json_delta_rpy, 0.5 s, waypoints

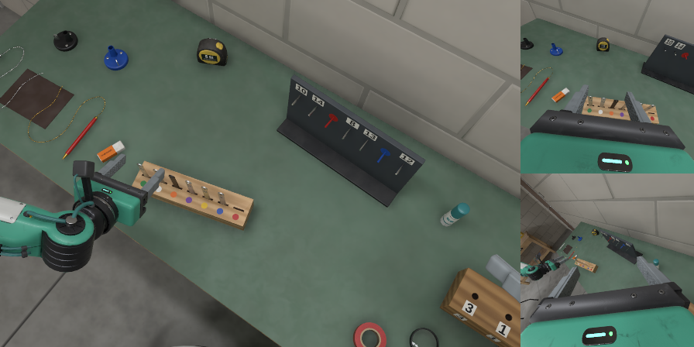R 625 -252 424, 41 76 -51, 71 -61 -34, 110. L 488 326 185, 82 19 -54, 23 -97 0, 70. Camera 352 -40 971, 30 21 -93, 57 -82 0

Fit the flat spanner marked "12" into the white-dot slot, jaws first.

{"right": {"position": {"x": 0.2, "y": 0.1, "z": -0.1}}, "left": {"position": {"x": -2.1, "y": -0.4, "z": 10.7}, "rotation": {"roll": 0.1, "pitch": -0.1, "yaw": 0.1}}}
